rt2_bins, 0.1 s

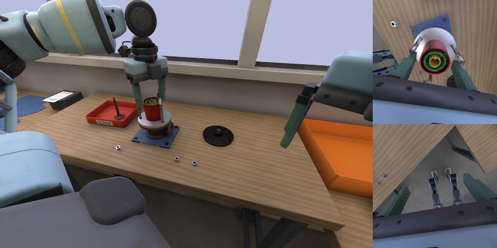R 432 18 207, 0 0 -100, 0 -100 0, 110. L 425 446 144, 0 0 -100, 100 1 0, 72. Camera 203 63 357, 57 58 -58, 71 -70 0

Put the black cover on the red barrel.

0 128 128 128 128 128 128 0 134 122 141 128 128 128 91
